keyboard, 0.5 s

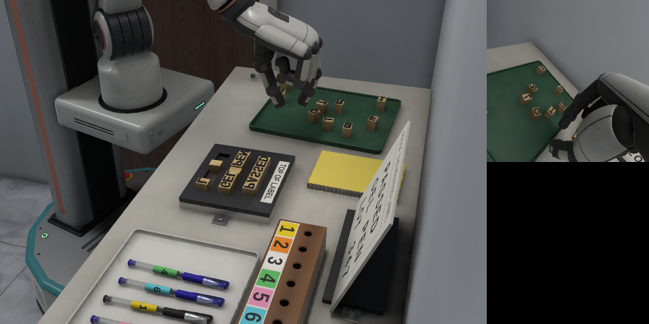R 78 513 979, 7 100 -4, 100 -7 -5, 7, tips 28 44 177, 30 87 178, 7 57 90, -14 54 83, -30 54 78. Camera 598, -1 55 83, 100 2 0

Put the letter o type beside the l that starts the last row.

> d44 f12 w38 i1 q38
